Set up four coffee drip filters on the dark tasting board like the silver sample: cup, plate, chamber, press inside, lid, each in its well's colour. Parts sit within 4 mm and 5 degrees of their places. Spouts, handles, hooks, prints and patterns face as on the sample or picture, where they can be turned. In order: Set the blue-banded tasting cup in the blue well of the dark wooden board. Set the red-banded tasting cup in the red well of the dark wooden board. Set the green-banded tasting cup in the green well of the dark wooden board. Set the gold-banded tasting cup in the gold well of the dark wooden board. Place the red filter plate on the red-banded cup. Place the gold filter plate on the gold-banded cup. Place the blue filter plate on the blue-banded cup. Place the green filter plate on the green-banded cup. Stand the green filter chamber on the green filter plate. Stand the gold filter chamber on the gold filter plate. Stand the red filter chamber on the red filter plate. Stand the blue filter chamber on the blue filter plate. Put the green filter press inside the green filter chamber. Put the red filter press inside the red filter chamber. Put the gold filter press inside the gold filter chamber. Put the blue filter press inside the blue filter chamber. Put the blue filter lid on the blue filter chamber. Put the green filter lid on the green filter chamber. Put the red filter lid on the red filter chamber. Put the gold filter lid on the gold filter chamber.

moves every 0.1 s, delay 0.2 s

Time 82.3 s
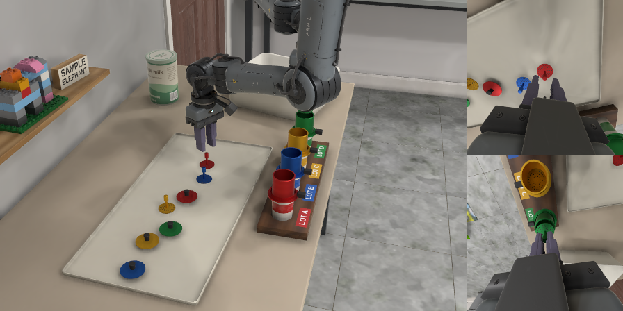C532 R547665588500600500404500527010e513606670 L479694575500600500572500570026e539618511

R500508499 L500504500
R500518499 L500508499
R499525499 L500510499
R499526499 L500511499
R500522500 L500509500
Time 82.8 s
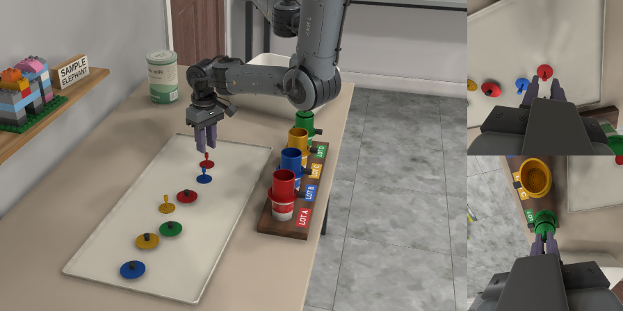C532 R547668588500600500404500527010e511606668 L479695574500600500571500570026e539618512

R501516500 L501507501500500500480
R500511500 L500505501
R500506500500500500510 L500504500
R500502500500500500506
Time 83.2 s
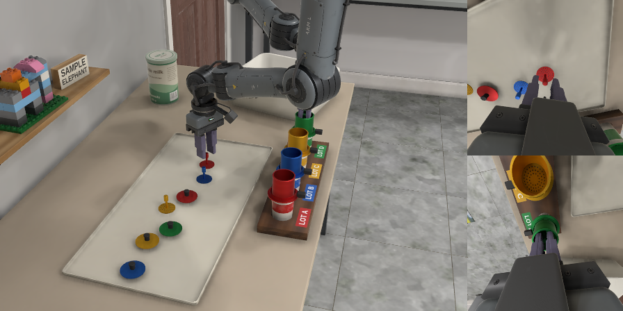C532 R547678588500600500404500527010e504607663 L479700574500600500572500570026e539618513

hold
hold
hold
hold
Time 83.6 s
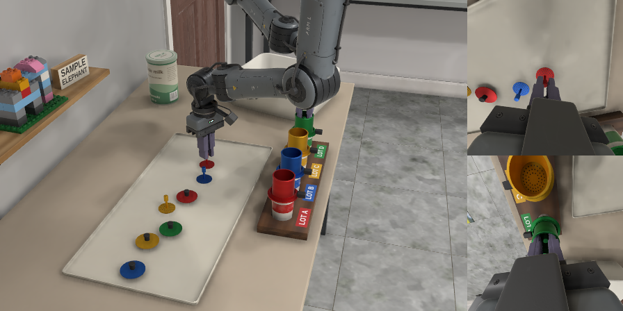C532 R547680587500600500404500527017e503607662 L479701574500600500571500570010e539618513

hold
hold
R500494500 L500492500
R500487500 L500485500
R501480500 L500485500
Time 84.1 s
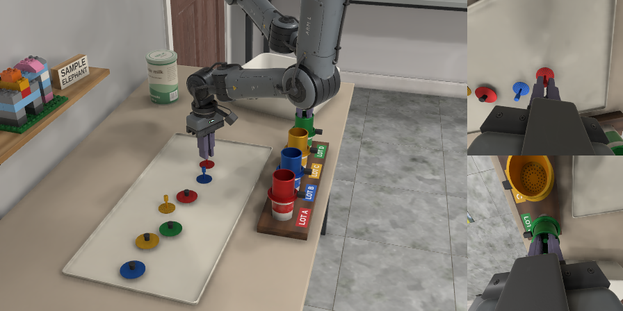C532 R547680588500600500404500527016e503607662 L479701574500600500571500570009e539618513

R501476500500500500511 L500489500
R500480501 L500494500
R499488500 L500498500
R499495500
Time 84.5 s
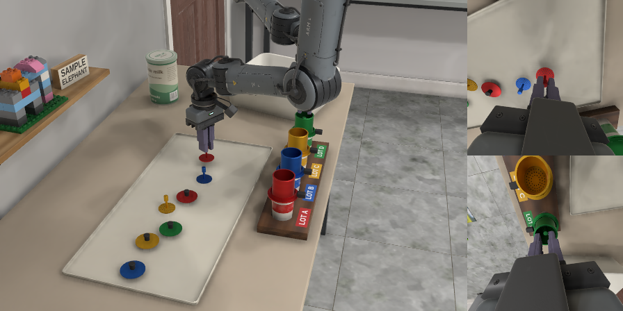C532 R547672587500600500404500527016e509607667 L479695574500600500571500570009e539618511

hold
hold
hold
hold
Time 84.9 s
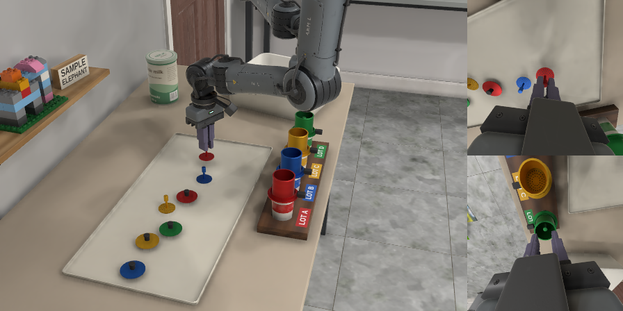C532 R547668588500600500404500527027e511606668 L479694574500600500571500570009e539618511

hold
B497503500
B490513500
B482526500
B475536499
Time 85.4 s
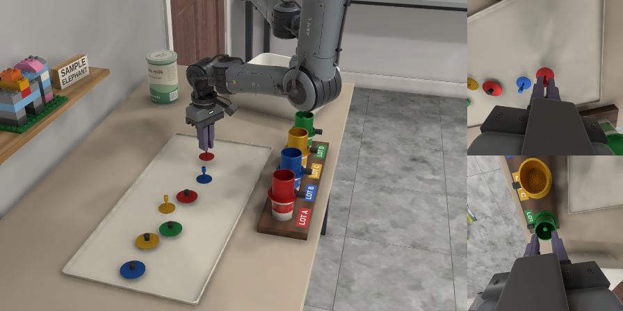C532 R547668588500600500404500527027e511606668 L479694574500600500571500570009e540618510

B471541499
B471541500
B475535500
B482524500
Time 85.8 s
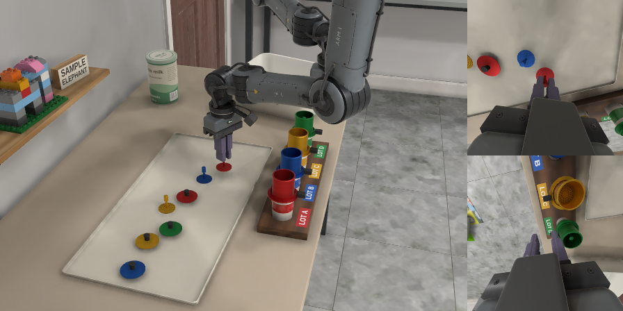C532 R561668572500600500404500527027e523606655 L493694559500600500572500570009e551618498

B492511500
hold
hold
hold
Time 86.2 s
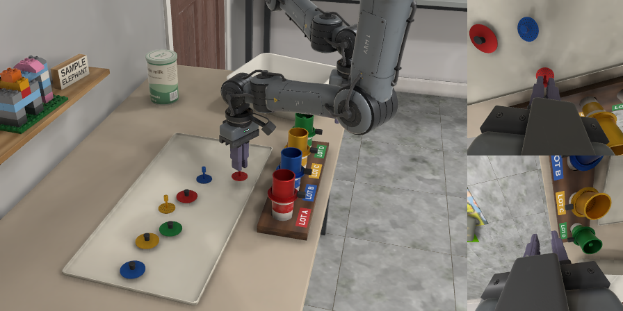C532 R570668563500600500404500527027e533606645 L502694550501600500572500570009e561618487

hold
hold
hold
R495495498500499500500 L501499492
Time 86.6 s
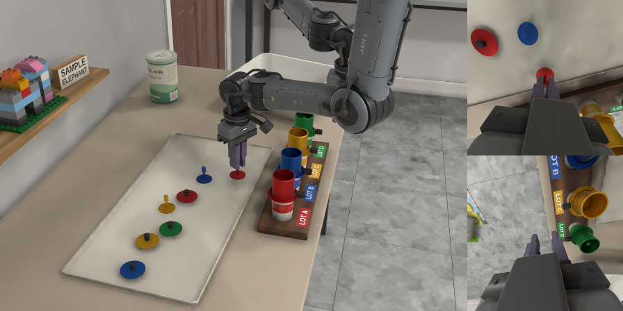C532 R569668564500600500404500527027e533606645 L501694551500600500572500570009e560618488

R489491495500498500500 L503499482
R478493491500497500500 L505498470
R466498488500496500500 L505497461
R458504485500495500500 L505496453
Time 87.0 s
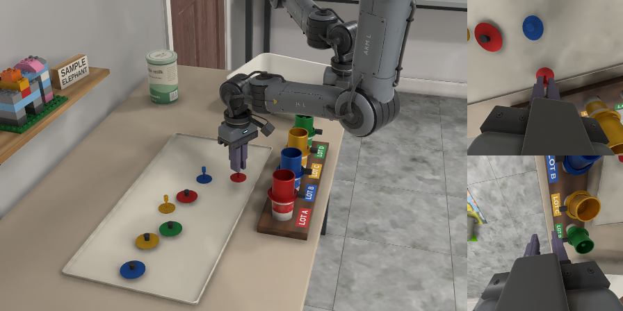C532 R566666563500600500403500525027e536606647 L501694547500600500572500570009e563619485

R454508483500494500500 L507496449
R452509482500493501500 L507496447
R451510482499493501500 L507496448
R450510482499494501500 L506496448
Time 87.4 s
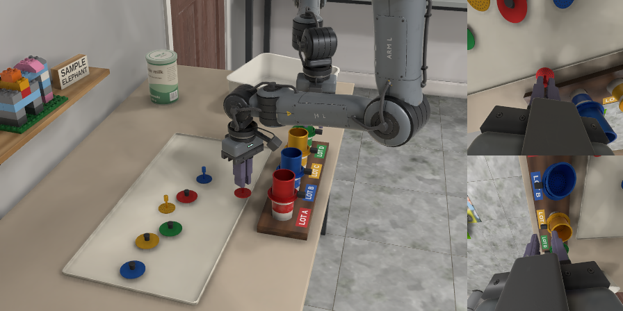C532 R546668556501600500401501517027e553606646 L504692525500600500572499570009e574617474

R451510483500494501500 L506496449
R452509482500494501500 L506496455
R451509482500494501500 L504497463
R451509483500494500500 L502498475
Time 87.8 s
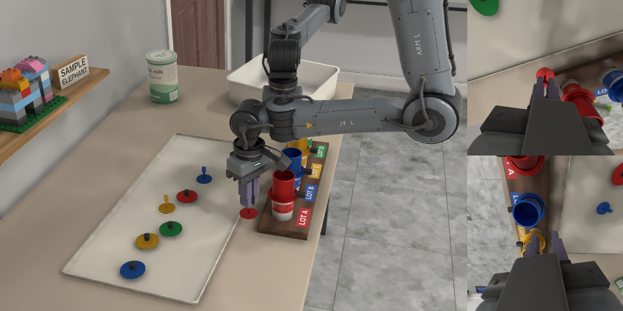C532 R525673549500600500400500507027e563612632 L507690502501600500572499570009e588614471

R451509483500494500500 L501499485
R452509483500494501500 L501500493
R452509483500494501500
R452510483500494500500
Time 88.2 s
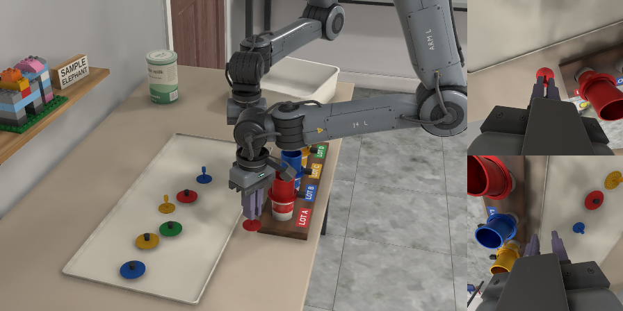C532 R504677541501600500400501497027e559617613 L509689492500600500572500570009e594612474

R453510483500494500500
R453509483500494501500
R453509483499494501500
R453511483499494500500
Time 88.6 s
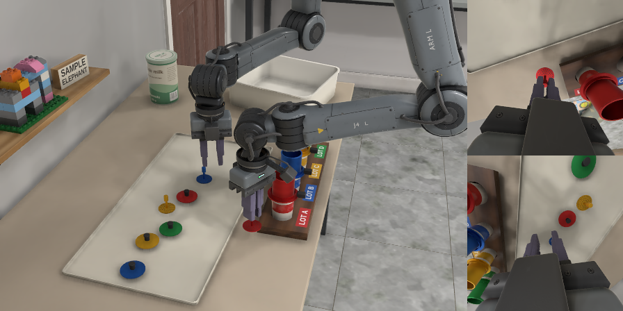C532 R482682533501600501401501488027e544619600 L509689492500600500572500570009e594612474

R455514484500494500500
R462517487500495501500
R473519491500496501500
R486517496
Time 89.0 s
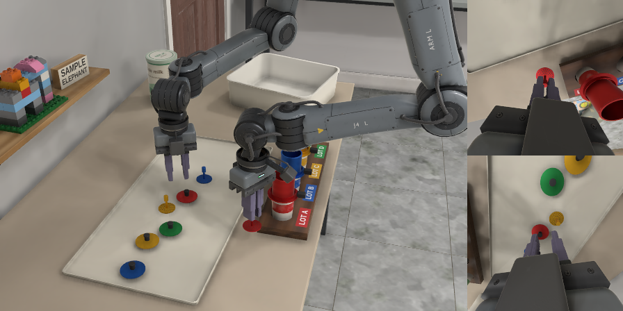C532 R462687526501600500402501479027e524615589 L508689492500600500572500570009e594612474

R494512498500499500500
R499506499
hold
hold
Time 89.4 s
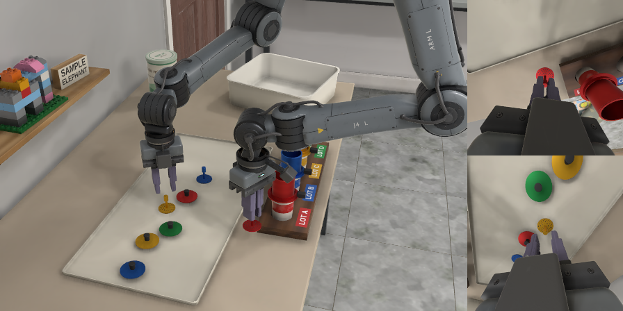C532 R456694524501600501403501476027e514610585 L509689492500600500572500570009e594612474

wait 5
R499500501 L499499501
hold
hold
hold
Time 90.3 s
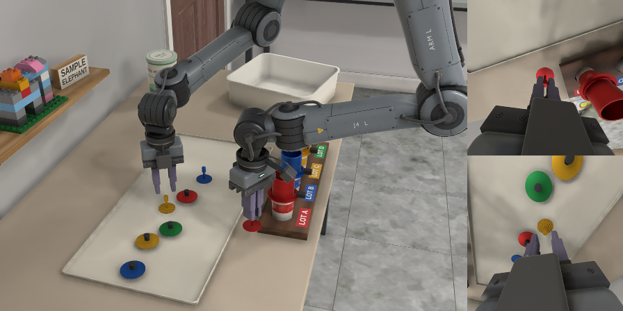C532 R456694524500600500403500476027e514610585 L509689492500600500572500570009e594612474

hold
R500504500
R500508500
R500510500
R500510499
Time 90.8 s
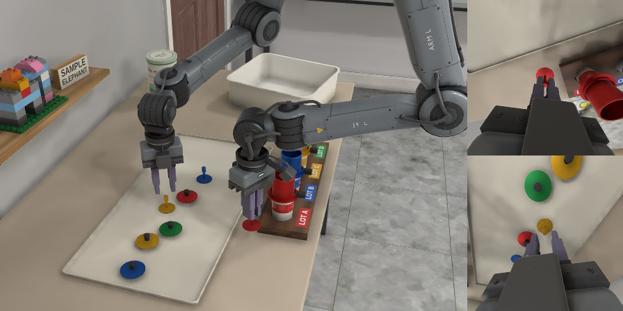C532 R456694524500600500403500476027e513610585 L508689492500600500572500570009e594612474

R500509499
R500507500499499500480
R500505500
R500504500500500500500
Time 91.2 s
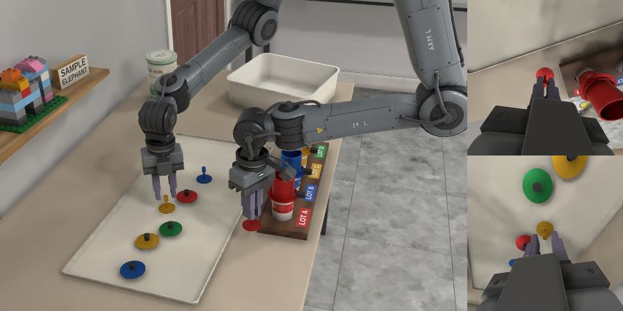C532 R456699524500600500403500476027e512609584 L508689492500600500572500570009e594612474

hold
hold
hold
hold
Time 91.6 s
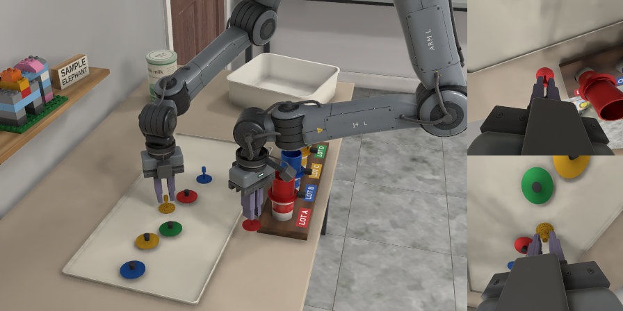C532 R456701524501600500403500475012e511609583 L508689492500600500572500570009e594612474

hold
hold
R501492501 L501494501500498500500
R503484501 L502485502500496500500
R512477505500501500500 L505476505500493500500
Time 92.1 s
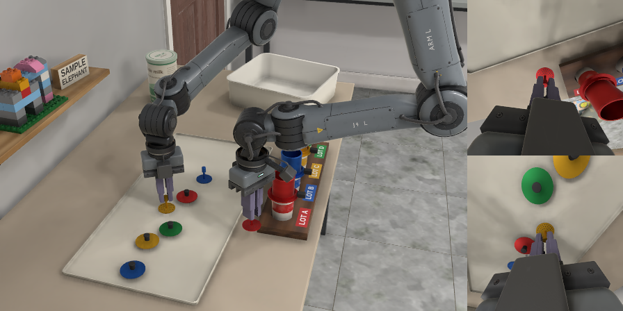C532 R456700524501600500403501475010e511609583 L508689492500600500571500570009e594612474

R522473510500503500500 L508469508500490500500
R534475516500504500500 L514465514500488500500
R541478519500504500500 L517464518500487500500
R545481520500504500500 L519464520500487499500
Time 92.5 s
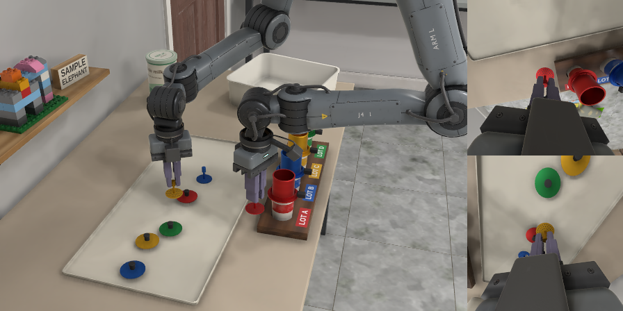C532 R463689527500600500402500478010e520613589 L511677495500600500562500579009e597610471

R545483521501504499500 L520466521500487499500
R545484521501504499500 L522471525501487500500
R546484520500504500500 L523479525501487500500
R546484521500504500500 L519498520500488499500
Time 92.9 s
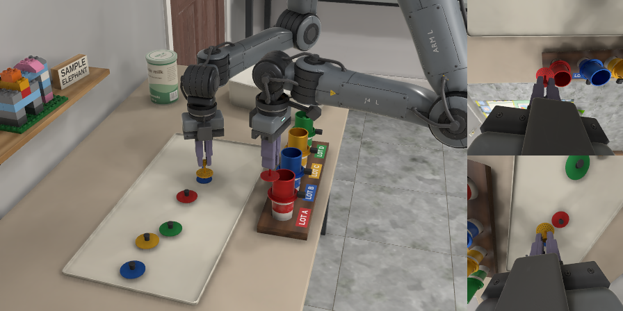C532 R482681536500600500401500484010e540618599 L520661504500600500545500589009e595607456

R546484522500504499500 L512516513500490500500
R546484521501504499500 L505519507501493500500
R546484520501504500500 L502512502501496500500
R545484521500503500500 L500506501
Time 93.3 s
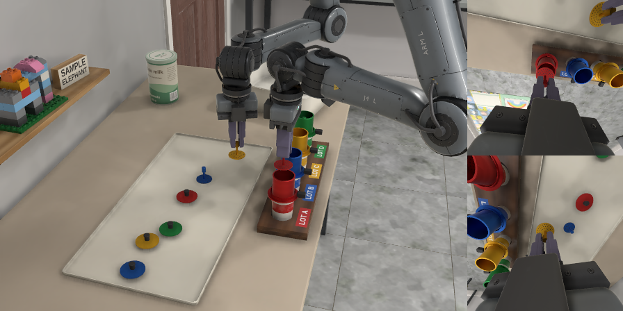C532 R503673546500600500401500490010e559617610 L527662512500600500529500596009e590606447

R544484521500503499500
R545484520500504499500
R544486520500504500500
R539491519500503500500
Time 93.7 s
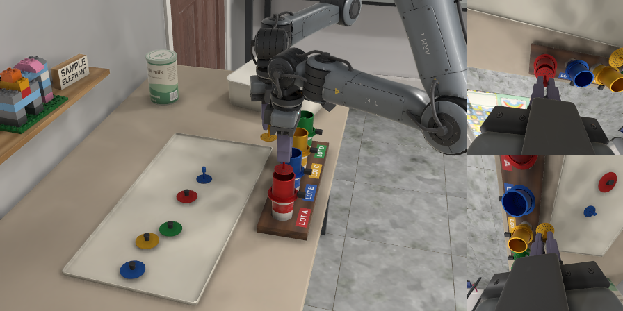C532 R523666555500600500400500495010e571611626 L527664512500600501527500596009e591606448

R532497515500503499500
R521503508
R510506503500501500500
R503505501
